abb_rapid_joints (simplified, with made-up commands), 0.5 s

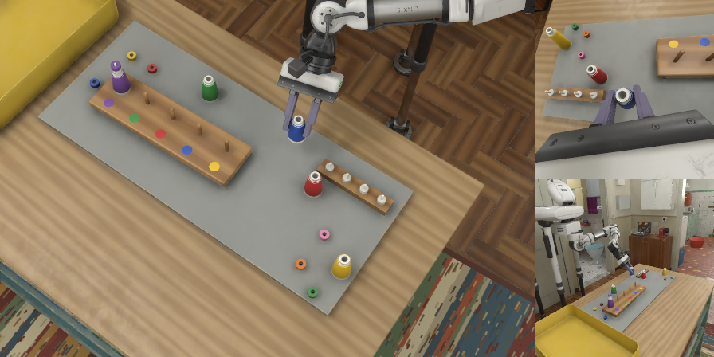R joints -56 102 94 134 125 69 -83, 721 -85 94, 65 -8 -76, -12 -99 0, 30. Torso joints 596. Camera 1439 16 1319, -44 -10 -90, -24 97 1
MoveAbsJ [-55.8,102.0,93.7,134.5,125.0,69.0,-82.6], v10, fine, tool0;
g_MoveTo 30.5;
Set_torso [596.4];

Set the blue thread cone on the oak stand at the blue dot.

MoveAbsJ [-40.2,103.2,90.7,128.0,120.6,70.1,-80.1], v300, fine, tool0;
g_MoveTo 0.0;
